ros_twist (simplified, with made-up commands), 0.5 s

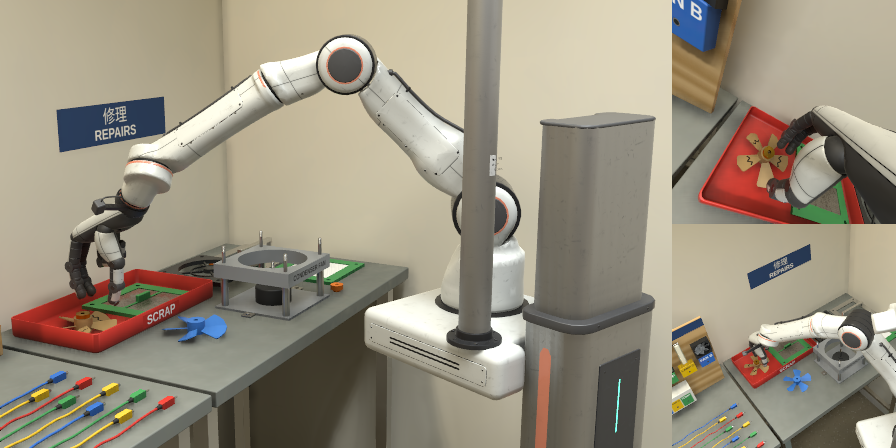R 622 493 84, 1 1 -100, 96 27 1, 58, tips 21 27 177, 34 106 178, 9 106 178, -14 58 92, -31 56 81. Base. Camera -953 1188 605, 75 -62 -23, -64 -77 0

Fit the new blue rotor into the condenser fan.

twist: {linear: {x: -0.156, y: -0.171, z: -0.014}, angular: {x: 0.00, y: 0.02, z: -0.27}}
gripper: {position: 0.058}
thumb: {thumb_x: 0.000, thumb_y: 0.000, thumb_z: 0.000}
index: {index_x: 0.000, index_y: 0.000, index_z: 0.000}
middle: {middle_x: 0.000, middle_y: 0.000, middle_z: 0.000}
ring: {ring_x: 0.000, ring_y: -0.002, ring_z: 0.002}
little: {little_x: 0.001, little_y: -0.002, little_z: 0.006}
cmd_vel: {linear: {x: 0.000, y: 0.000}, angular: {z: 0.000}}
